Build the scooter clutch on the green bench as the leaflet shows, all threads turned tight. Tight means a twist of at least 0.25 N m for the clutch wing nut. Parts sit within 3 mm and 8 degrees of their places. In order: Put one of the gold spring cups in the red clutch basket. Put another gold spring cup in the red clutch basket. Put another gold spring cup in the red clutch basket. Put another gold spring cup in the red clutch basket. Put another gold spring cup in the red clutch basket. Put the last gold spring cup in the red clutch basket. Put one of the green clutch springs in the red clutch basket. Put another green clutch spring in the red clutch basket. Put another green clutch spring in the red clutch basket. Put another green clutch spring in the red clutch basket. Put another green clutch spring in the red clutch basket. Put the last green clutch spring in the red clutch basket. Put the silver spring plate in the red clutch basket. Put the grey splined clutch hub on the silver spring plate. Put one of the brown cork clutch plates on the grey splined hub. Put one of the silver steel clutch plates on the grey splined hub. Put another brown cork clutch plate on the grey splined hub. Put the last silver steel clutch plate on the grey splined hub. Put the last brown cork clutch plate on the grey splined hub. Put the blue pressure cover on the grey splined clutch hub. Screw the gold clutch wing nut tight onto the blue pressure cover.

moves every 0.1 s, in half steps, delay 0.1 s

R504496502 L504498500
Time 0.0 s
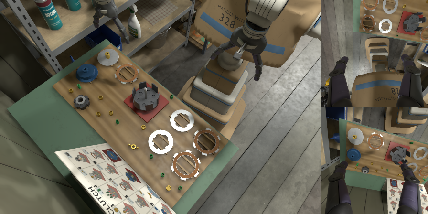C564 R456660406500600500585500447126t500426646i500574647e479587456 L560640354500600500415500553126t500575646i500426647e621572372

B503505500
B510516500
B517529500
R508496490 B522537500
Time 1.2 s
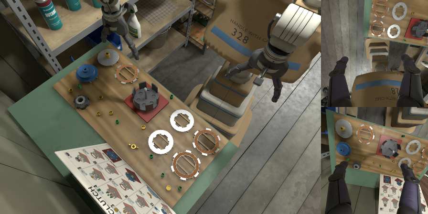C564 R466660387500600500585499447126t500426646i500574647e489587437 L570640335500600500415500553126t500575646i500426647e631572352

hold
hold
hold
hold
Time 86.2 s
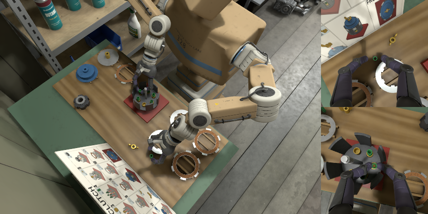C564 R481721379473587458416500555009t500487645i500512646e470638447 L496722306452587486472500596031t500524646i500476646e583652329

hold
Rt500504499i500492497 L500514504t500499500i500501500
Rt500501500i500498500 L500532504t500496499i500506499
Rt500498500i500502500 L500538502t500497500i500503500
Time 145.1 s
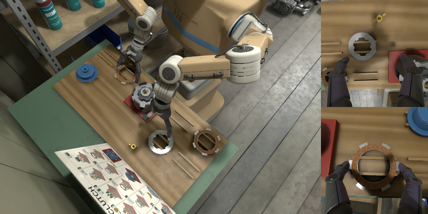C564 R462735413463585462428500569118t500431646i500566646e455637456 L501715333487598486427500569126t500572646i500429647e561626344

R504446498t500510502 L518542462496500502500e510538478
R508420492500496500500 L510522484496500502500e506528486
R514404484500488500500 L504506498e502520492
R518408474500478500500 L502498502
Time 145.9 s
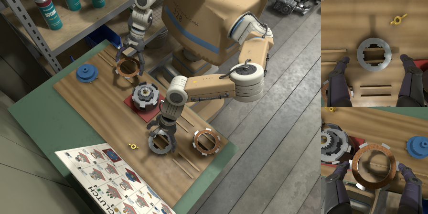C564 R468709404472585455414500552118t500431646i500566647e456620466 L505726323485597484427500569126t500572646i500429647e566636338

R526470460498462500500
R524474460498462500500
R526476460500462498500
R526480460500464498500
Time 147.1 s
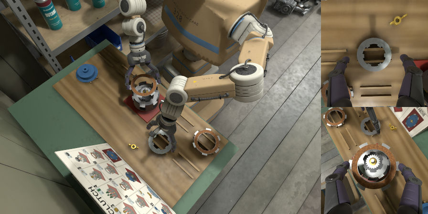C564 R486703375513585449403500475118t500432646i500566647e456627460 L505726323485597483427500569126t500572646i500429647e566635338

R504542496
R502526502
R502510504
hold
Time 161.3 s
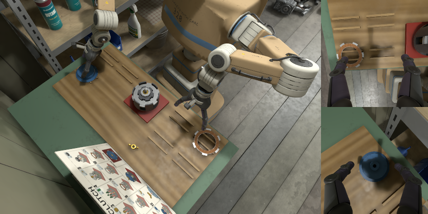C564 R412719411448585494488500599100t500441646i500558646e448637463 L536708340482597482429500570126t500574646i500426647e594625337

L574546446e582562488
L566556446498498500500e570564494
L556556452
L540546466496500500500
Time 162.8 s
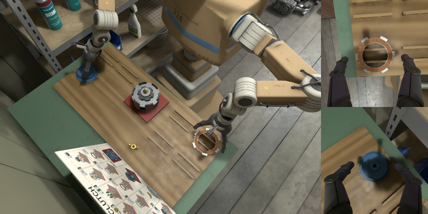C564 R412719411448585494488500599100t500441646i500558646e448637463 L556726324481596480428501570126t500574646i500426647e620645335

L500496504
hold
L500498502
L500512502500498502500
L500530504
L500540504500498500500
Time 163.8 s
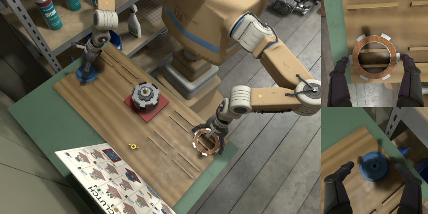C564 R412719411448585494488500599100t500441646i500558646e448637463 L556735324482596480427500568126t500574646i500426647e618650334

L500496504
Lt500496500i500505500
Lt500495500
Lt500495500i500504500
Lt500496500i500504500
Lt500497500i500504500
Lt500501500i500501500
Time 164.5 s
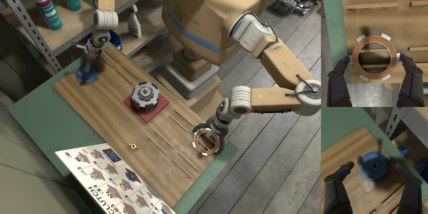C564 R412719411448585494488500599100t500441646i500558646e448637463 L556735324481596480427500569120t500569646i500432646e619651334

Lt500497501i500506502
Lt500493502i500512503
L500494504t500490503i500514504
L494472508i500513503
L486446514t500490502i500514502
L468428528
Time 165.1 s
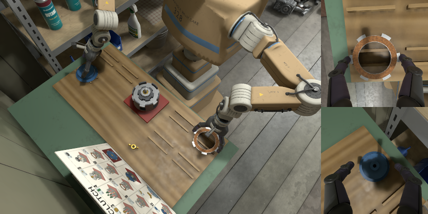C564 R412719411448585494488500599100t500441646i500558646e448637463 L555732325481596480427500569118t500568647i500433647e618650334

L446422544
L430430556e410422498
L422444562e398416508
L420452566e396426518
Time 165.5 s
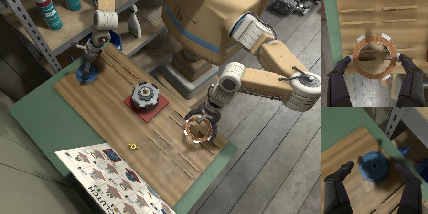C564 R412719411448585494488500599100t500441646i500558646e448637463 L543718334481596479427500569118t500568646i500433647e606638333

L418452568e396428530
L418452568e402434538
L416452568e406446544
L420456566e414462546
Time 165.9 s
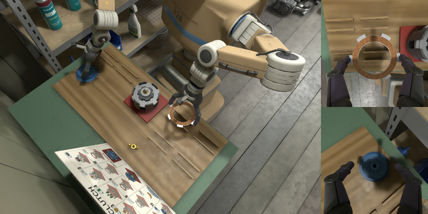C564 R412719411448585494488500599100t500441646i500558646e448637463 L525708347482596479427501568118t500568646i500433647e585622339

L418456566e416468550
L414460566e414476554
L412472566e414486558
L408488562
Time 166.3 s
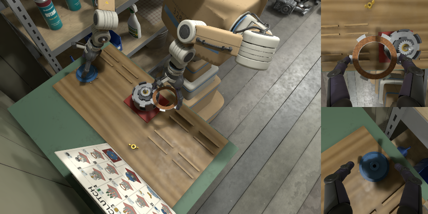C564 R412719411448585494488500599100t500441646i500558646e448637463 L507700361482596480427501568118t500568646i500433647e566614350

L410506556
L430528542
L456546526
L478552512
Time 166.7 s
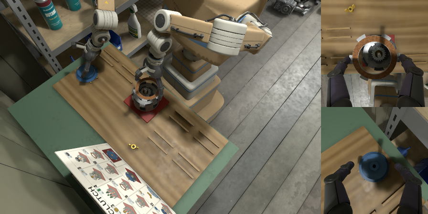C564 R412719411448585494488500599100t500441646i500558646e448637463 L490703371482596480427501568118t500568646i500433647e549616362

L494546504
L500530502
L502512502
hold
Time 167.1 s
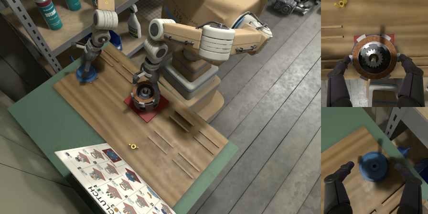C564 R412719411448585494488500599100t500441646i500558646e448637463 L488712373482596480427501569118t500568646i500433647e543622362

hold
hold
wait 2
L504498498
hold
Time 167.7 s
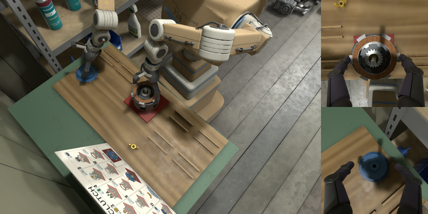C564 R412719411448585494488500599100t500441646i500558646e448637463 L488712372481596480427500569118t500568646i500433647e543622362

L504498500
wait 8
L504500502
L504502502
L502502500
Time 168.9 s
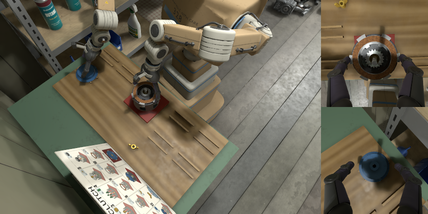C564 R412719411448585494488500599100t500441646i500558646e448637463 L488712372481596480427500569118t500568646i500433647e543623362

L502502500
hold
L504500502
hold
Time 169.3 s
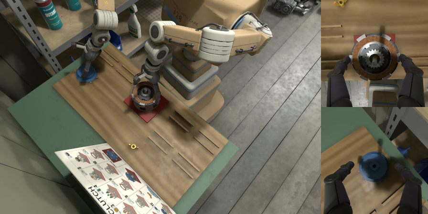C564 R412719411448585494488500599100t500441646i500558646e448637463 L488713372481596480427500569118t500568646i500433647e543623362

L502498502i500515503
L502498502
L500500502
hold
L502498500
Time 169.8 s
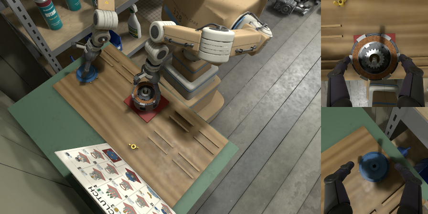C564 R412719411448585494488500599100t500441646i500558646e448637463 L488714372481596480427500569118t500568646i500433647e543623362

hold
L504498500
L504502500
L502508502
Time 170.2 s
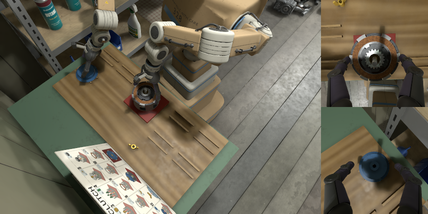C564 R412719411448585494488500599100t500441646i500558646e448637463 L488714372481596480427500569118t500568646i500433647e543624361

L502508502
hold
hold
hold
R502518502t500503500i500497500 Lt500495501i500509502
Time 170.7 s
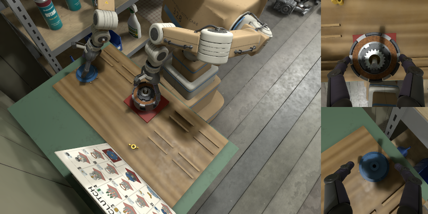C564 R412719411448585494488500599100t500441646i500558646e448637463 L488716372481596480427500569118t500568646i500433647e542625361

R502540502t500508500i500489501 Lt500499500i500502500
R502552502t500504501i500495501 Lt500502500i500498500
R502546504t500508501i500488501 L502492502t500503500i500496500
R502526504t500500499i500497500 L502470502t500504501i500494501
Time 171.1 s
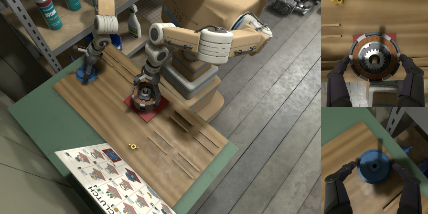C564 R412727411448585494488500599088t500447646i500552647e447641462 L488716372481596480427500569120t500569646i500432646e542625361

R502506502t500500499i500497499 L500446496500502500500t500499500i500507500
Rt500500499i500502499 L496436472498508502500t500487500i500512500
Rt500504500 L490444444498518504500t500488499i500510499
Rt500505500 L484474416496526504500t500490499i500510499
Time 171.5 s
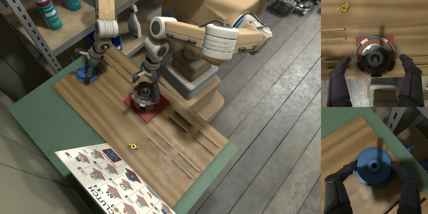C564 R412730412448585494488500599083t500448646i500548647e447644462 L488707370480596480429500570115t500568647i500436647e546620361

Rt500505500 L480506400496530504500t500494500i500511500e528514460
Rt500505500i500491500 L480526398496532506500t500495500i500512500
Rt500513499i500477498 L480528396494532508500t500495500i500512500
Rt500522498i500466495 L482534396494534508500t500493500i500512500
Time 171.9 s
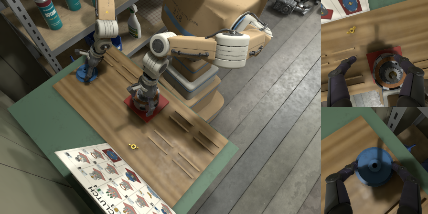C564 R412730411448585494488500599079t500452646i500548647e447644462 L483706351474595483445500584091t500556646i500449647e553621353

R504492502t500524497i500466494 L482538402496534508500t500492500i500512500
R510472498498498500500t500526496i500465493 L482548404496534508500t500492500i500512500e504566462
R520448492498492502500t500526496 L482554410496532508500t500492500i500512500
R538434484500480502500 L488550428498526508500t500492500i500511500
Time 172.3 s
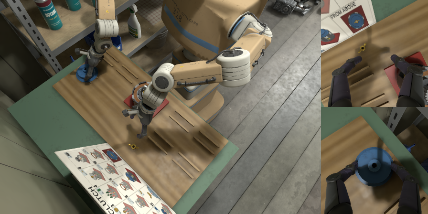C564 R413729411448585493488500599075t500453646i500545647e447643462 L479715329465593488467500594068t500547646i500463647e556631345

R556434478502470500500 L492538452498520506500t500492500i500505500
R564442474500464500500 L496522476t500489500i500505500
R562456474500462500500e512466506 L498506494498504502500t500488500
R560466474500462500500e512472504 Lt500497500i500507499
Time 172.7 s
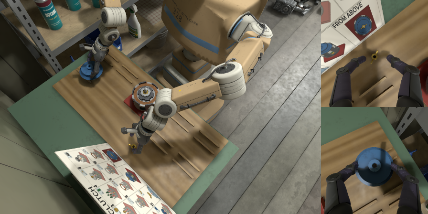C564 R423716406449585483468500595075t500454646i500545647e449633464 L476724317461592493481500598048t500536646i500472647e555640342

R562468472500462498500e510476504 Lt500489497i500519494
R562468474500462498500 L502498502t500496499i500504499
R562466474500462500500 L502498502t500490498i500507498
R560468472500462500500 Lt500501501i500489503
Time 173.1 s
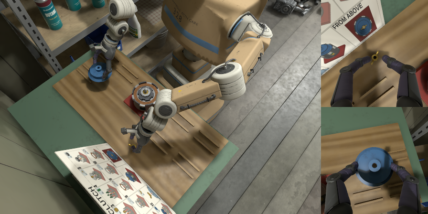C564 R436710400456585470443500582075t500454646i500545647e451627466 L476724317460591492482500598024t500525645i500485644e555641342

R558468472500462500500
R560468472500462498500
R560466474500462498500 Lt500502501
R560466474500462500500
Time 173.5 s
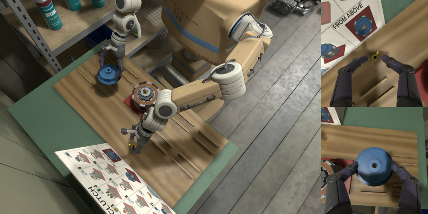C564 R449704393466585459423500564075t500454646i500545647e453623467 L476724317460591492482500598034t500526645i500475646e555641342

R560468472498462500500
R560468472498462500500
R558470472500464500500
R560476472500462498500
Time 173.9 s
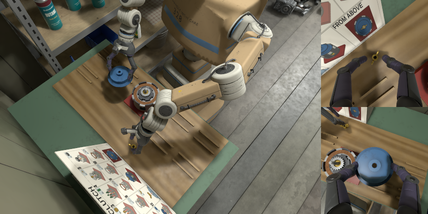C564 R462698386479585451408499539075t500454646i500545647e455621466 L476724317460591492482500598036t500527646i500474646e554641342

R560480472500462498500
R560486472498462500500
R560492470498464500500
R560504470500464498500
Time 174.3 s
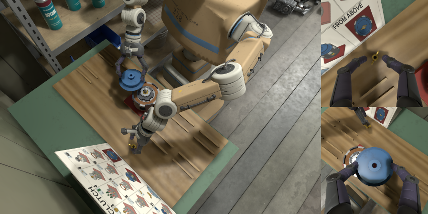C564 R475694379493585448401500512075t500454646i500545647e457620464 L476724317460591492482500598036t500527646i500474646e554641342

R556516474500468498500
R540528482498478500500
R522532492498490500500
R510522498
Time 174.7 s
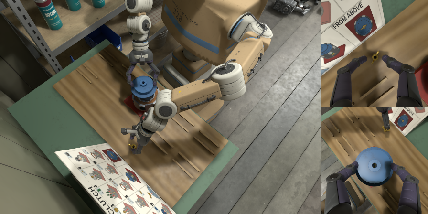C564 R486698373505585448400500490075t500454646i500545647e460624458 L476724317460591492482500598036t500527646i500474646e554641342

R504506502
R502498504500500500500
hold
hold
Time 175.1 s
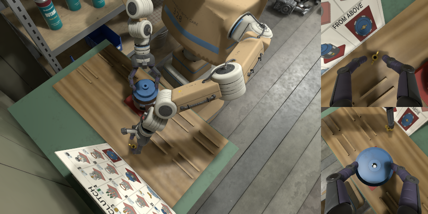C564 R488702372506585447401500489075t500454646i500545647e460626457 L476724317460591492482500598036t500527646i500474646e554641342

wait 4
R498494506 L500496506
hold
hold
R500496504
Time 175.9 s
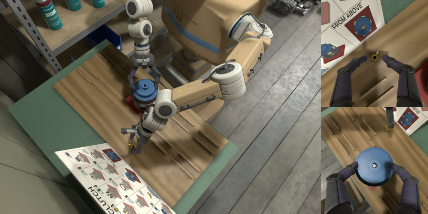C564 R487702373506585447401500489075t500454646i500545647e460626457 L476724317460591492482500598036t500527646i500474646e554641342

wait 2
R502496504502500500500
R504496504
R504500504502500502500
R500504504
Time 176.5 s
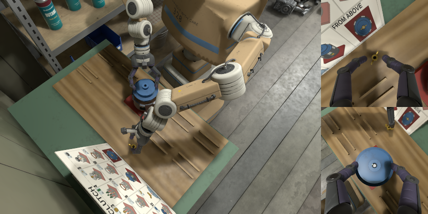C564 R488702373506585448401500489075t500454646i500545647e461626457 L476724317460591492482500598036t500527646i500474646e554641342

R500506504500500500500
R500506504
R500508504
R500508504
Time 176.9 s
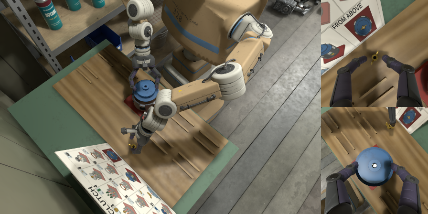C564 R488704373506586449401500489075t500454646i500546647e461627456 L476724317460591492482500598036t500527646i500474646e554641342

R502506504
R502506504
R502506504
R502506504
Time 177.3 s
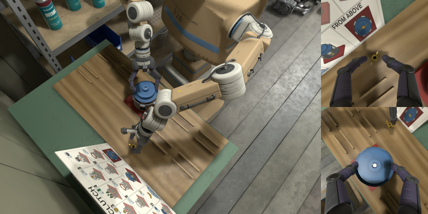C564 R488707373506586449401500489075t500454646i500546647e460629456 L476724317460591492482500598036t500527646i500474646e554641342

R500506504
R500508504
R500508504
R502508504
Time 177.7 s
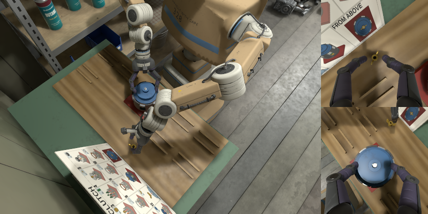C564 R488709373506586449401500488075t500454646i500546647e460630455 L476724317460591492482500598036t500527646i500474646e554641342

R502504504
hold
hold
hold
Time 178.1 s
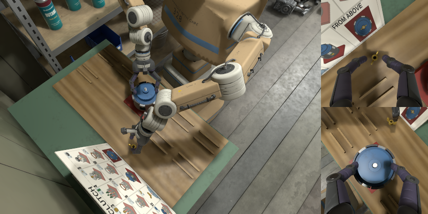C564 R488711373506586449401500489075t500454646i500546647e460631455 L476724317460591492482500598036t500527646i500474646e554641342

hold
R500498504t500513499i500481498 L502518504t500498499i500503499
Rt500499500i500499500 L502538504t500494498i500508498
Rt500498500i500502500 L502544504t500498500i500503500
R500492502t500496500i500504500 L502540504t500495499i500507498
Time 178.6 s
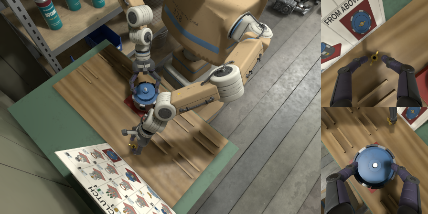C564 R488711373506586449401500488078t500453646i500547646e460631455 L476730317460592492482500598028t500523645i500478645e554643342

R500470504t500492500i500508500 L502524504t500500501i500500501
R494444506502504500500t500492500 L502508502t500496499i500506499
R470434520506516500500t500496500i500504500e508454522 Lt500497501i500502502
R444438534510528500500e502456528 L502498502
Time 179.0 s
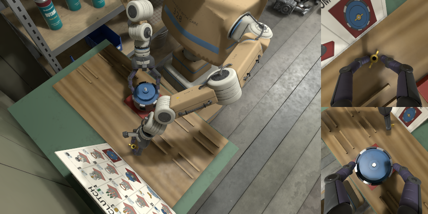C564 R487703373505586450400500491093t500444646i500555647e460628456 L476735317460591492482500598022t500521645i500482645e553647342

R428456544512534500500 Lt500497501i500502501
R422470546514536500500 Lt500496500i500505500
R420478548514536498500 Lt500495500i500505500
R422482546514536498500 Lt500499499i500503499
